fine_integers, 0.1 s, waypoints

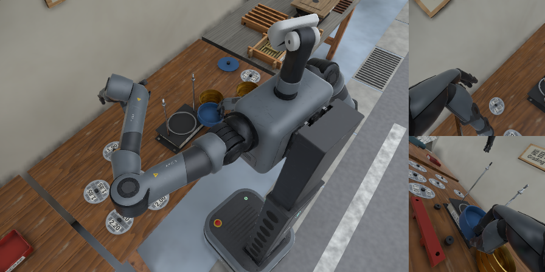R 385 -103 125, 26 22 -94, 69 64 34, 0, tips 17 35 123, 24 50 125, 6 50 123, -13 56 120. L 517 328 410, 0 -1 -100, -100 0 0, 96, tips 17 13 122, 29 -106 123, 6 -107 125, -18 -107 121. Base. Camera -253 583 1274, 43 -38 -82, -66 -75 0
38489,-10324,12511,11820,27053,4707,0,1683,3450,12345,2373,5014,12483,560,5035,12305,-1341,5611,12002,51689,32783,41034,22165,-22184,44,9600,1692,1274,12193,2907,-10605,12346,560,-10701,12457,-1799,-10697,12102,0,0,0

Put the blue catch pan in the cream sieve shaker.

38890,-4911,12087,12922,26307,4525,0,2180,7079,10465,2187,2665,11322,560,4442,11996,-1256,5102,11790,51734,32779,41070,22266,-22097,32,9600,1683,1263,12196,2906,-10597,12349,560,-10689,12459,-1799,-10703,12099,15,-2,-1
